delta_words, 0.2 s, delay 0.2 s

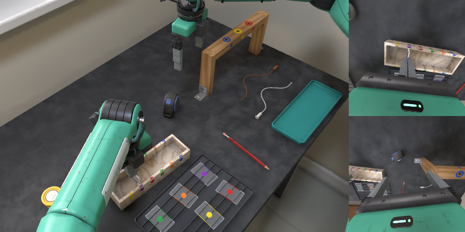R 39 562 724, 0 100 0, 51 0 86, 110. L -111 707 432, 0 100 0, 75 0 67, 1. Camera 776, 0 75 66, 100 0 0

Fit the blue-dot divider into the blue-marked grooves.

R right 0 tipaway 0 L right 8 up 24 away 7 tipaway 0 close 1
